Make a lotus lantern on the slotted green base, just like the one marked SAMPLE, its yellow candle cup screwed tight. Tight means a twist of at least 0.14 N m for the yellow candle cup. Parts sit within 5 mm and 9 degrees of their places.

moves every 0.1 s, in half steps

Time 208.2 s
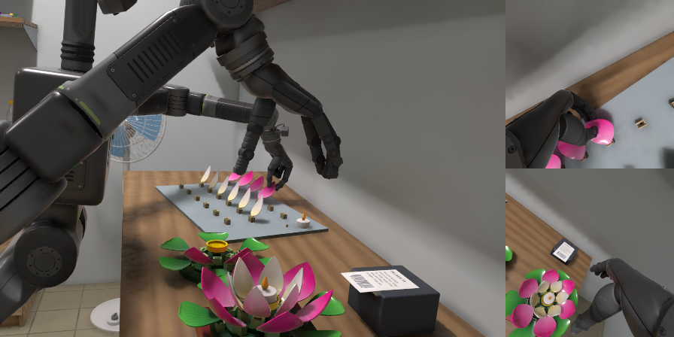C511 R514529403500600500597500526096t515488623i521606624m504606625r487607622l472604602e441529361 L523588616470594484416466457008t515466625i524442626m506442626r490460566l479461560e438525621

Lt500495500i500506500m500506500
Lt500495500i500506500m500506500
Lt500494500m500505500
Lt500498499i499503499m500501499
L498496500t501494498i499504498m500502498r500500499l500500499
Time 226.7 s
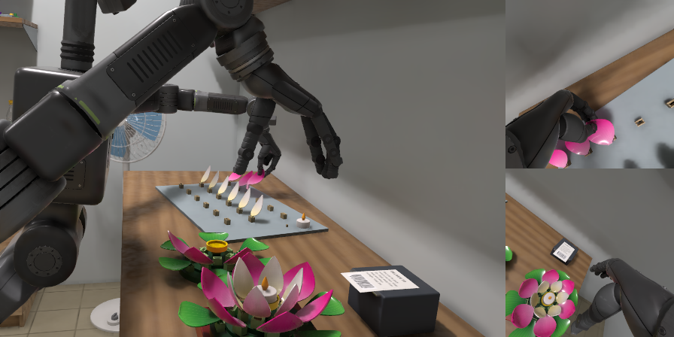C511 R514529403500600500597500526096t515488623i521606624m504606625r487607622l472604602e441529361 L513581634469594485416465458000t515460624i524447625m507447625r490459557l479459552e430524626

L495454481500526498500r500499499l500499499e492476503
L487432454500552498500e485472506
L476432426500572500500e479480507
L471450405500582500500e479494507
L470470399498586500500e487496504
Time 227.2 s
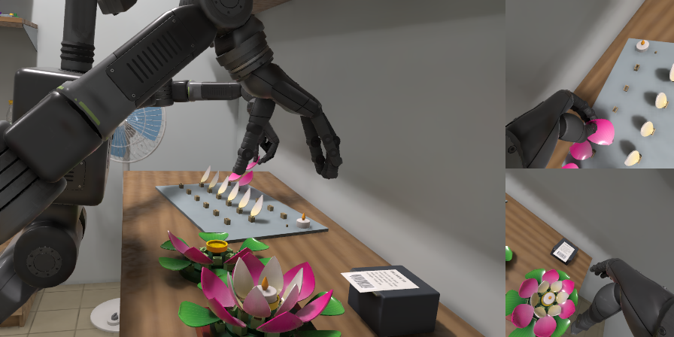C511 R514529403500600500597500526096t515488623i521606624m504606625r487607622l472604602e441529361 L508568618467594504406466508000t515460624i524447625m507447625r490458556l478458551e426519627

L470484399498588500500e496498501
L470492403498588500500
L469498407498588500500
L470500411498588500500
L472500415498586500500e521502493
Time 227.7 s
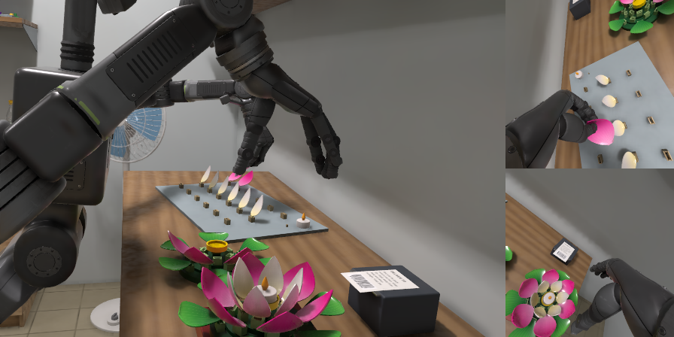C511 R514529403500600500597500526096t515488623i521606624m504606625r487607622l472604602e441529361 L501566595480594526440467572000t515460624i524447625m507447625r490458556l478458551e426520627

L472500417498586502500e528498490
L471500419498586502500e534500487
L471500419498588500500e537502485
L473500423498586500500e539502483
L472500425500586502500e543502480
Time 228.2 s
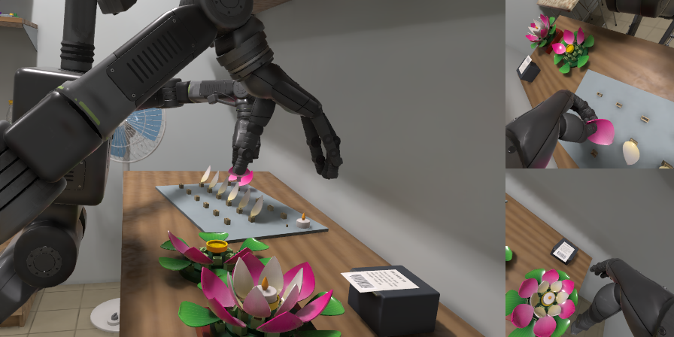C511 R514529403500600500597500526096t515488623i521606624m504606625r487607622l472604602e441529361 L494567574503595533509467594000t515460624i524447625m507447625r490458556l478458551e434520624

L473502423500586502500e550504475
L472500425498586502500e551498471
L472500427498586502500
L472498427498586502500
L472502427500586502500
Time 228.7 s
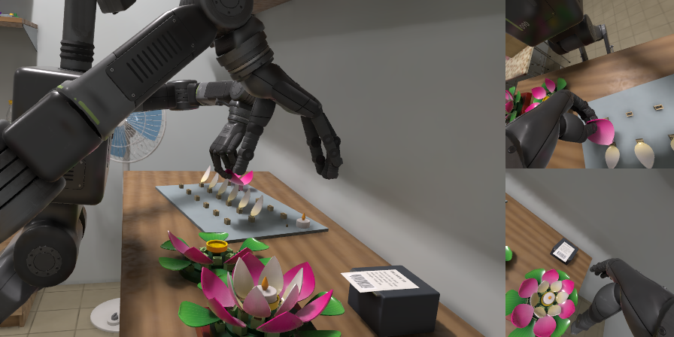C511 R514529403500600500597500526096t515488623i521606624m504606625r487607622l472604602e441529361 L488567554524595520573468560000t515460624i524447625m507447625r490458556l478458551e447520616

L472500425500586500500
L475500424500584500500e560494446
L473500421500586502500e561494440
L471500419500586502500e563492428
L472502417500586502500e558474423
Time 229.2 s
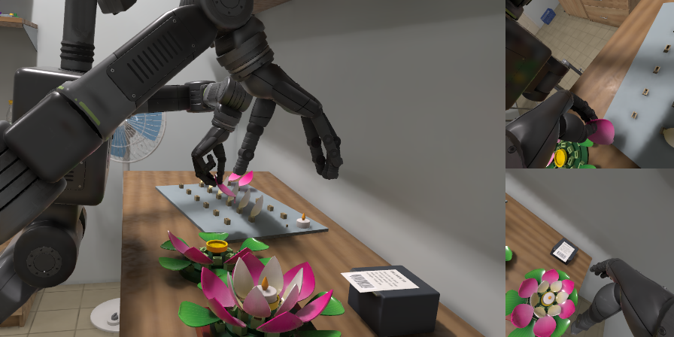C511 R514529403500600500597500525096t515488623i521606624m504606625r487607622l472604602e441529361 L481567532531595498595469491000t515460624i524447625m507447625r490458556l478458551e463520601

L472504411500586502500e557466413
L471510407500586500500e553458403
L468522400500586500500e550474390
L472536413500576500500
L481556437500560502500
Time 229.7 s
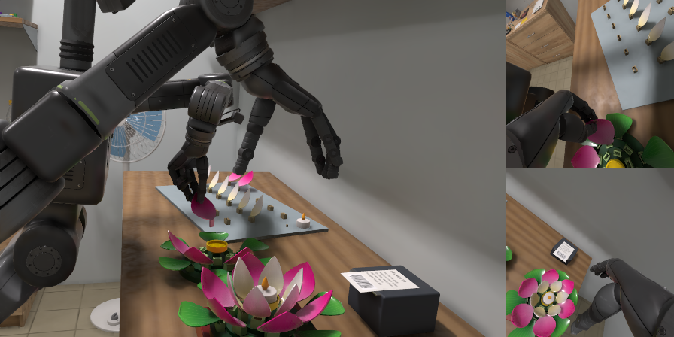C511 R514529402500600500597500526096t515488623i521606624m504606625r487607622l472604602e441528361 L473574507521595479564470430000t515460624i524447625m507447625r490458556l478458551e476513575

L490554468500538500500t500492497i499504499r499499499
L495538489498518500500
L498518500
L500506502
hold
